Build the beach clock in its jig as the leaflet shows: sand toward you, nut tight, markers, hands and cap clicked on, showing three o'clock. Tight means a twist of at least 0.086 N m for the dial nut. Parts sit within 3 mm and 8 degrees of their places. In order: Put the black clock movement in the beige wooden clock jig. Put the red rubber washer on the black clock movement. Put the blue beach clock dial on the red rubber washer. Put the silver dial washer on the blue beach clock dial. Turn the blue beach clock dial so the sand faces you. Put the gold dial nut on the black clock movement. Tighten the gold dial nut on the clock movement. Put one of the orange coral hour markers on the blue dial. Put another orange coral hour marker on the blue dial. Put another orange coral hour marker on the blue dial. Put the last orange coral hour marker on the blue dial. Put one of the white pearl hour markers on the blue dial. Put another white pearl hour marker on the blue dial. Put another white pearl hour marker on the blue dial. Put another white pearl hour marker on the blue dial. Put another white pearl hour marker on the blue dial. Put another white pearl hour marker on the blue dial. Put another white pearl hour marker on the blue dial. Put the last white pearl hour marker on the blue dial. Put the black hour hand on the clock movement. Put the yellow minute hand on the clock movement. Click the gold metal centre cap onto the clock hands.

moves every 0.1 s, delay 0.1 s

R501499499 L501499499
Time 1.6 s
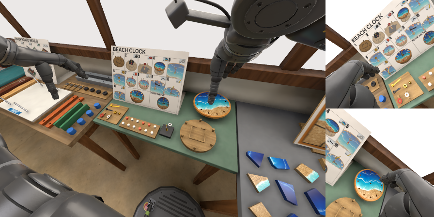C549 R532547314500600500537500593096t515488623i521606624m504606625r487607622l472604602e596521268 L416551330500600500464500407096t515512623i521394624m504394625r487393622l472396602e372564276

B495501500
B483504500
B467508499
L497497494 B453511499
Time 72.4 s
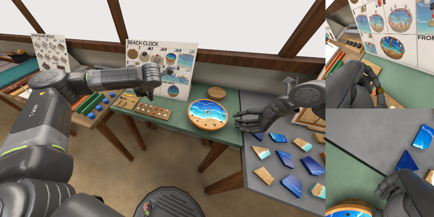C549 R577603324425556536550583476022t515529624i521565626m504565626r488565622l473567609e625562238 L479599358500600500565500424004t518467606i519440608m507456567r490458559l479460553e421544324

L554490480500488500500e566467510
L555489480500488500500e567465503
L555489480500489500500e567465496
L555489480500489500500e568467489
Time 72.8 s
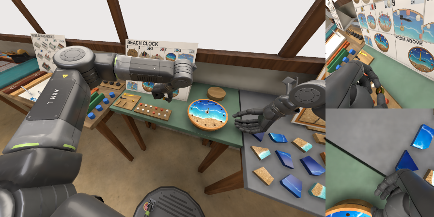C549 R577603324425556536550583476022t515529624i521565626m504565626r488565622l473567609e625562238 L501596350500600500577500436004t518467606i519440608m507456567r490458559l479460553e447530326

L554489480500489500500e568474484
L555489480500488499500e565486482
L554491479500489499500e559499482
L555494480500489499500e558516483
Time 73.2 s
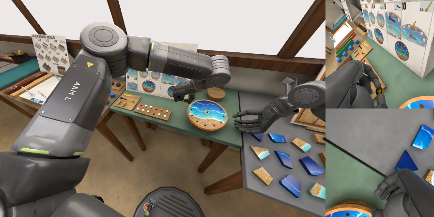C549 R577604324425556536550583476022t515529624i521565626m504565626r488565622l473567609e624562239 L523592343500600500586501449004t518467606i519440608m507456567r490458559l479460553e473524320

L554497480500489499500e556530483
L547504482500490499500e550533482
L531513487500493500500e536529485
L516515493500496500500
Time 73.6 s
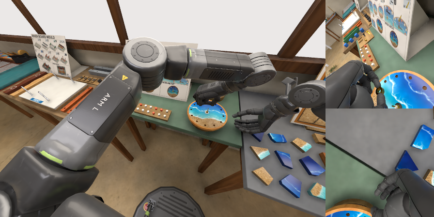C549 R576603324425556536550583476022t515529624i521565626m504565626r488565622l473567609e624562239 L543592335500600500592500462004t518467606i519440608m507456567r490458559l479460553e492534313

hold
L500501500
hold
L499499499
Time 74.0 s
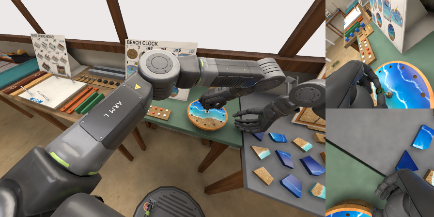C549 R576603324425556536550583476022t515529624i521565626m504565626r488565622l473567609e624562238 L546595334500600500593500464004t518467606i519440608m507456567r490458559l479460553e494536312

L499500499
L498505499
L497512500e499513502
L497516500e500515502
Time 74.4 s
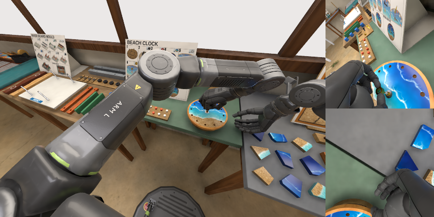C549 R576603324425555536550583476022t515529624i521565626m504565626r488565622l473567609e624562238 L546597334500600500593500464004t518467606i519440608m507456567r490458559l479460553e494538312

L498515500e500517502
L499513499e501514501
L499509499e501511500
Le501505499
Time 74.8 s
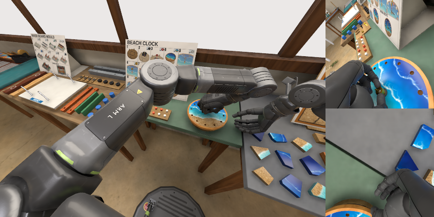C549 R576603324425556536550583476022t515529624i521565626m504565626r488565622l473567609e624562238 L546603334500600500593500464004t518467606i519440608m507456567r490458559l479460553e493543313

hold
hold
hold
hold
hold
